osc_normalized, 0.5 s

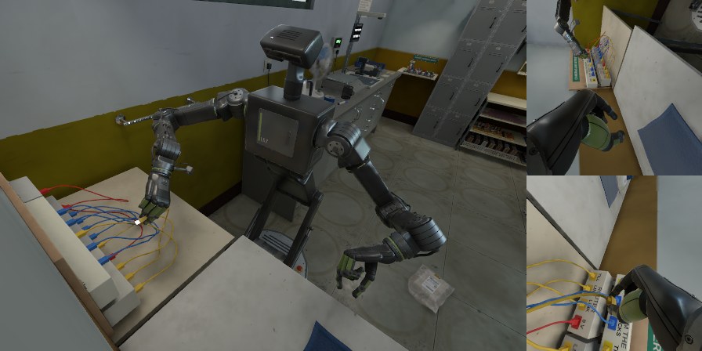R 547 -162 195, 64 -23 -73, 34 94 -1, 1, tips 9 34 124, 16 57 126, 7 45 63, -10 43 55, -22 42 51. L 381 420 207, 68 7 -73, -9 100 1, 12, tips 16 -28 125, 15 -66 126, 6 -44 74, -10 -41 66, -21 -39 59. Base. Camera 785 383 763, -69 -42 -59, -57 82 9

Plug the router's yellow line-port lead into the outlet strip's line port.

[0.503, 0.372, -0.120, -0.013, 0.003, 0.406, 1.00, 0.000, 0.000, 0.000, 0.000, 0.000, 0.000, 0.000, 0.000, 0.000, 0.000, 0.000, 0.000, 0.000, 0.000, 0.000, 0.002, 0.004, -0.002, 0.000, 0.000, 0.000, 0.74, 0.000, 0.000, 0.000, 0.000, 0.000, 0.000, 0.000, 0.000, 0.000, 0.000, 0.000, 0.000, 0.000, 0.000, 0.000, 0.000, 0.000, 0.000]
